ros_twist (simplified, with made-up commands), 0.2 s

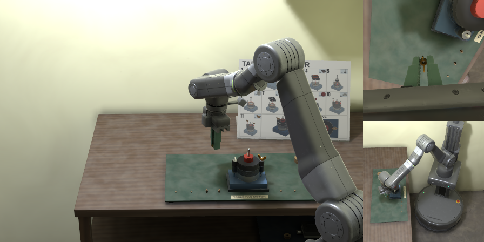R 517 -365 982, 0 0 -100, -68 74 0, 11. Camera 20 1298 1965, 31 -83 -46, -94 -35 0

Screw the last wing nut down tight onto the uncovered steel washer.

twist: {linear: {x: -0.094, y: 0.036, z: 0.034}, angular: {x: 0.01, y: 0.04, z: 1.13}}
gripper: {position: 0.000}
